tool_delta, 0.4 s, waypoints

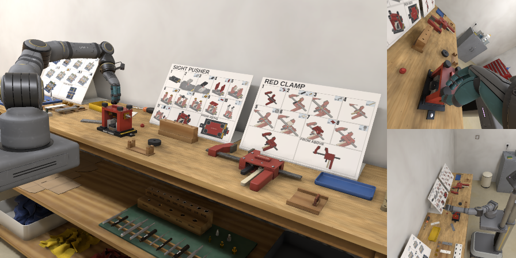R -308 298 1358, 1 100 1, 48 1 -88, 21, tips 11 22 105, 20 56 105, 5 56 105. Base. Camera 422, 2 28 96, 100 -7 0

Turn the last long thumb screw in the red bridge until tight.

R499500499501500388509t501495500i500504500m500503500 B500500500
